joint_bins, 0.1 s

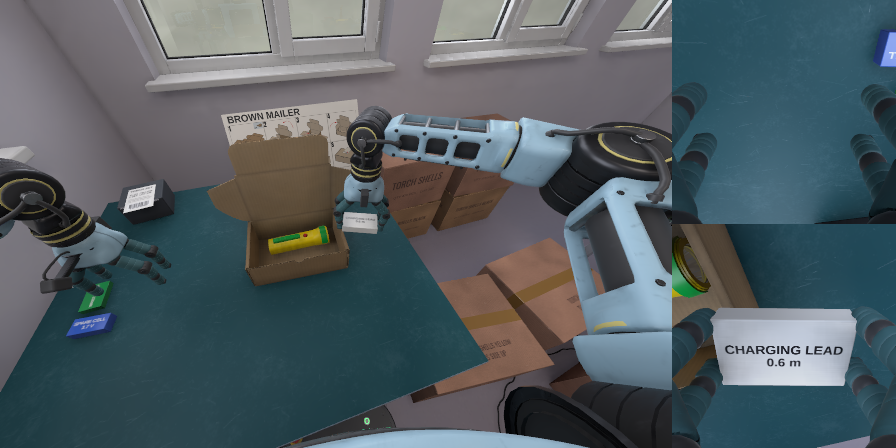R joints 104 35 -102 93 -79 86 -20, 497 -130 135, 0 0 -100, -23 -97 0, 78, tips 19 -47 131, 19 48 131, -19 47 131, -19 -48 131. L joints 82 79 -76 113 -89 97 128, 418 355 132, 0 0 -100, -6 100 0, 93, tips 19 55 131, 19 -55 132, -19 -55 132, -19 55 131. Torso joints 573. Base. Head -9 47. Camera 131 -12 532, 67 -11 -74, -16 -99 0

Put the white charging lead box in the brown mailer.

127 112 128 121 128 126 126 146 128 128 128 128 128 128 128 128 128 128 128 128 128 128 128 128 128 128 128 214 128 128 128 128 128 128 128 128 128 128 128 128 128 128 128 128 128 128
